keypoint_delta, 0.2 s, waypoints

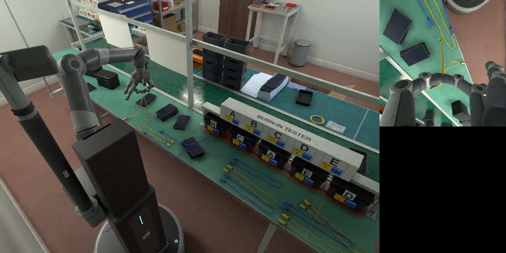R -324 848 1260, -8 99 12, -94 -4 -33, 0, tips 0 -12 158, 30 105 172, 0 7 161, -30 105 171. Base. Camera 1868, -2 68 74, 100 3 0

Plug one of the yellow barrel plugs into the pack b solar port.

R500500500t500503498i500499500m500495497r500499500 B500500500
